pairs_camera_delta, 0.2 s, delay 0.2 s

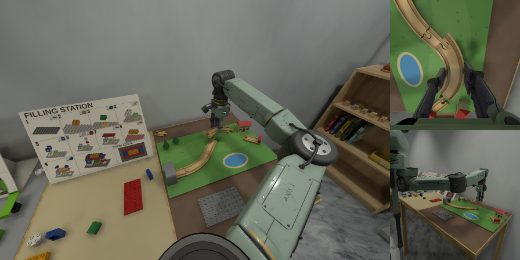R 110 -9 712, 0 76 65, -35 -61 71, 39. Base. Camera 554, 0 -76 -65

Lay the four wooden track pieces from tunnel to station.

position x=+8 y=-3 z=+8 grip=-11 | base forward=+0 left=+0 turn_left=+0.0
